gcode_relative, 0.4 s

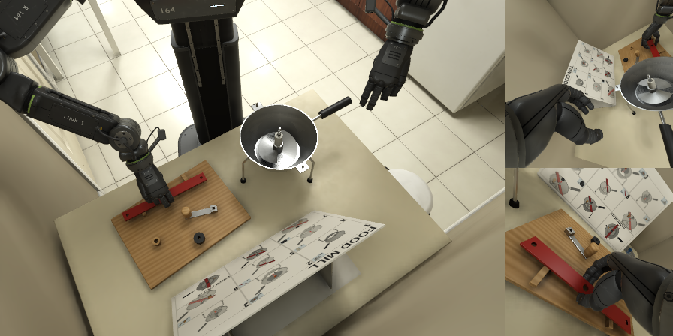R 459 -145 29, 0 0 -100, 92 39 0, 22, tips 13 21 104, 20 56 105, 6 56 105, -8 34 54, -18 33 49. L 416 347 305, 0 0 -100, -85 53 0, 36, tips 12 -15 105, 20 -64 105, 5 -64 106, -8 -34 56, -18 -33 50. Base. Camera 849 50 857, -47 5 -88, 13 99 -1

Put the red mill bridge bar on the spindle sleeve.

T1 G91 G1 X-3.9 Y17.0 Z43.3 A0.0 B0.1 C9.3 S7.1
T1 M100 (thumb) 0.1 1.1 -0.2
T1 M100 (index) -0.2 -1.9 0.0
T1 M100 (middle) -0.7 -2.7 -0.4
T1 M100 (ring) 0.0 0.0 -1.5
T1 M100 (little) 0.7 0.5 -2.4
T2 G91 G1 X0.0 Y0.0 Z0.0 A0.0 B0.0 C0.0 S36.5
